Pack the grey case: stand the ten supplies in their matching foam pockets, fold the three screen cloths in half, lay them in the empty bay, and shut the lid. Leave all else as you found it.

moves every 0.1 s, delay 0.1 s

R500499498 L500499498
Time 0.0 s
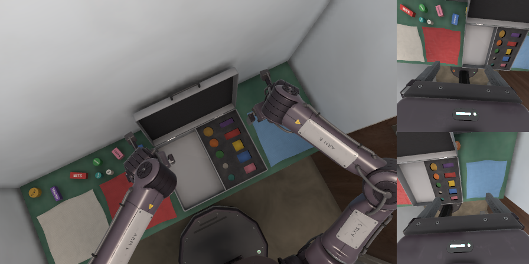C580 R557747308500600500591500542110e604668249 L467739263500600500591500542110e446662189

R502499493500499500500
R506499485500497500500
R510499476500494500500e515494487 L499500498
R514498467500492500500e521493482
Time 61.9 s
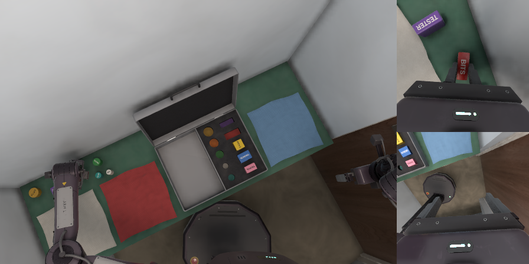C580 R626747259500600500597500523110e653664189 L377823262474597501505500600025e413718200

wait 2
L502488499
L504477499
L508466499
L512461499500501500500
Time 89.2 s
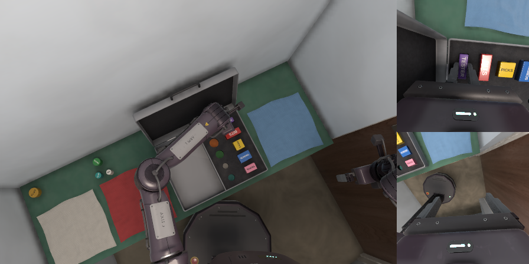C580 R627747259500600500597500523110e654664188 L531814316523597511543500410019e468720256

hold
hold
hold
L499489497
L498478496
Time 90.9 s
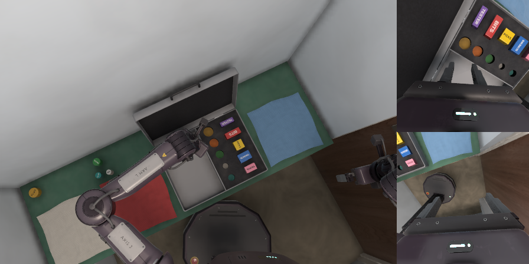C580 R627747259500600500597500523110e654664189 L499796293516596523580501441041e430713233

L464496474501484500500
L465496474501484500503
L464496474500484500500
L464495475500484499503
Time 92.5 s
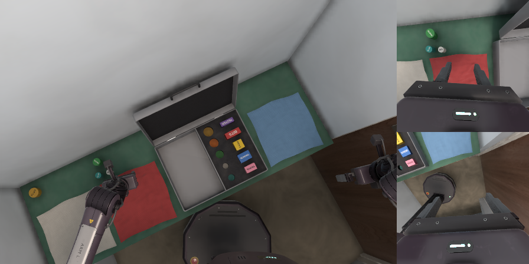C580 R627747259500600500597500523110e653664189 L429794260492595531596500527054e412717170

L457502492500488501500
L457502492501488500500
L457503491501488501500
L457503491500488501500
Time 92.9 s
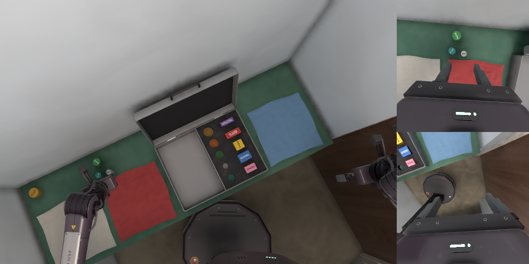C580 R627747259500600500597500523110e653664189 L410796257486595529590500544054e414718164

L457502491500488501500
L457502492501488501500
L458502492501488500500e499502503
L458502491500488500500e498502505
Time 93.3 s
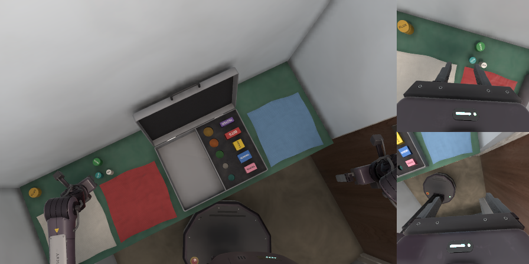C580 R627747259500600500597500523110e653664189 L390797254480594526580500560054e414717164

L458502491500488501500e498500509
L458502492500488501500e497499512
L458503492501488501500e497499514
L458503491501489501500e497500516
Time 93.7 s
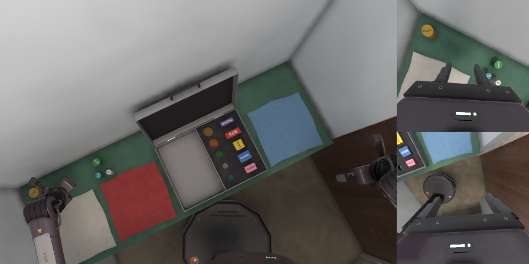C580 R626746259500600500597500523110e653664189 L371799251476594522568500574054e413717167

L458502490500489501500
L458502491500488501500
L458504491500487501500
L459506492501488501500
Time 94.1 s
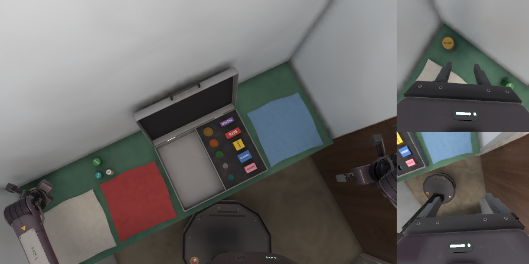C580 R626747259500600500597500523110e653664189 L352801247472594518553500585054e412717175

L465516493501490500500
L472525495500493500500
L483529498500497501500
L493529500
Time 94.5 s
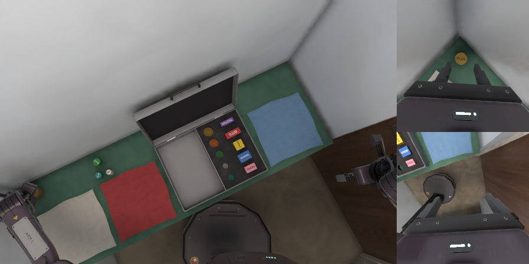C580 R626747259500600500597500523110e653664189 L335808245470594514540500592054e412717191

L498524500
L500518499
L500512499
L500508500
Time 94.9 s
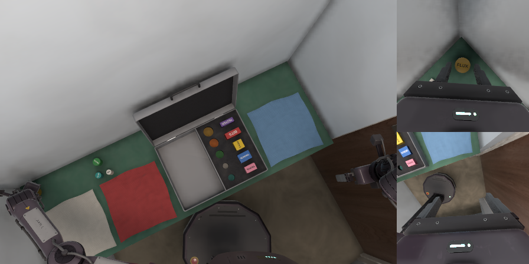C580 R627747259500600500597500523110e653664189 L333819245469594514540500592054e413721198

L500505499
L501503499
L501501499
L501500499
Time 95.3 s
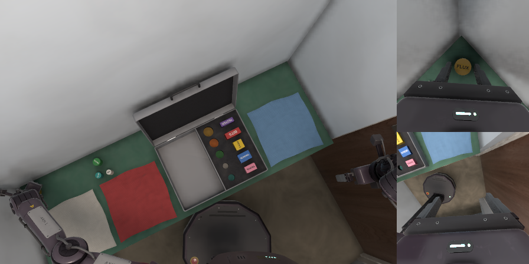C580 R626747259500600500597500523110e653664189 L332823245469594514540500592054e414723201

hold
hold
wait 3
L503498500
hold
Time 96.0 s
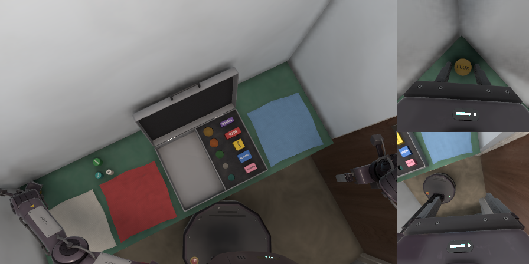C580 R626747259500600500597500523110e653664189 L332823245469594514540500592054e414723201

L502498499
hold
hold
L501499499500500500497
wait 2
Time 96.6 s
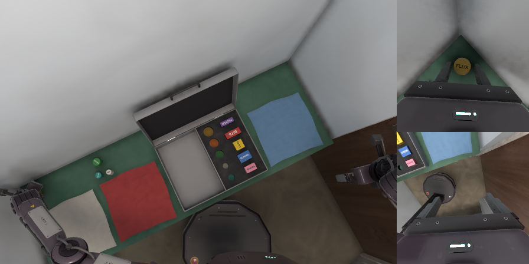C580 R626747259500600500597500523110e653664189 L333823246469594514540500592054e414723201

L501498499500500500497
hold
L501498499500500500497
hold
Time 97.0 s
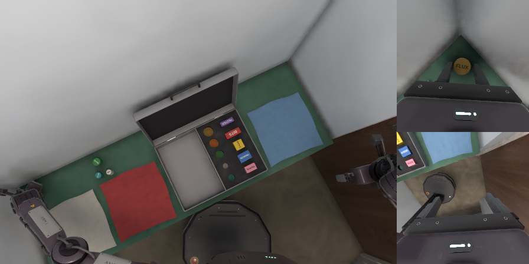C580 R626747259500600500597500523110e653664189 L333823246469594514540500592049e414723201

L502499499500500501497
hold
L501498499500500500497
hold
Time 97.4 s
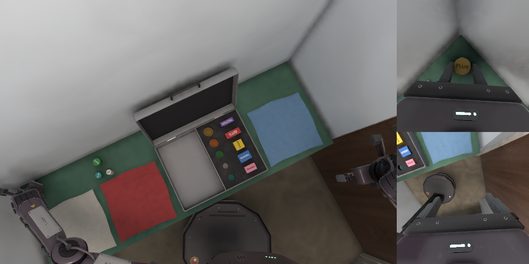C580 R626747259500600500597500523110e653664189 L333823246468594513540500592043e414723200

L501499499500500500497
hold
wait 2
L501499499501500500497
hold
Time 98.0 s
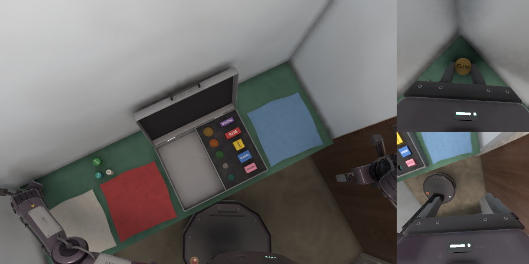C580 R627747259500600500597500523110e653664189 L333823246468594513540500592039e414723201

L501499499500500500500
hold
hold
L503489498
